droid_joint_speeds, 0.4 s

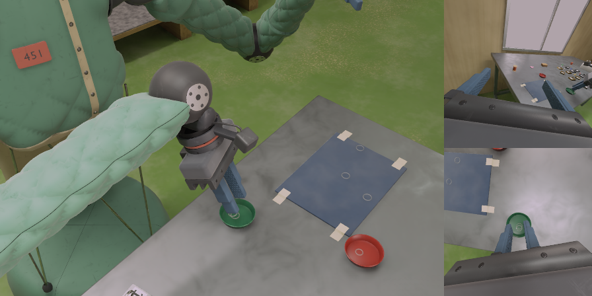R joints 87 29 -80 124 -109 89 65, 632 62 867, 35 18 -92, 47 -88 0, 24. L joints -6 45 49 138 -100 62 -3, 538 520 1023, 93 -35 -11, -36 -93 -2, 110. Torso joints 455. Camera 1034 -293 1501, -55 46 -70, 64 77 -1

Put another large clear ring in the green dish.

[0.20, 0.04, 0.17, 0.09, 0.30, 0.13, 0.06, 0.37, 0.00, 0.01, 0.00, 0.00, 0.00, 0.00, 0.01, 0.00, -0.005]
